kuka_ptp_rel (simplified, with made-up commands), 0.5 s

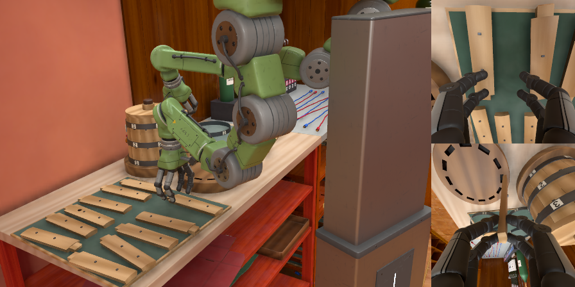R joints -35 44 44 8 9 -117 41, 643 36 239, 28 -41 -87, 87 50 4, 6, tips 18 -11 146, 18 11 145, -18 10 145, -18 -12 146. L joints 2 -16 40 86 54 -141 -18, 435 210 69, 0 1 -100, -33 95 1, 53, tips 18 35 146, 18 -34 146, -18 -34 147, -18 34 147. Torso joints 830. Base. Camera -606 755 643, 78 -53 -34, -57 -82 -5

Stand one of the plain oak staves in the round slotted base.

R: PTP_REL {A1 0.43, A2 3.78, A3 -5.22, A4 0.22, A5 1.39, A6 -1.33, A7 1.27}
R: GRIP(0.0)
L: PTP_REL {A1 -4.24, A2 -1.56, A3 1.27, A4 0.30, A5 0.03, A6 -0.09, A7 4.29}
L: GRIP(52.4)
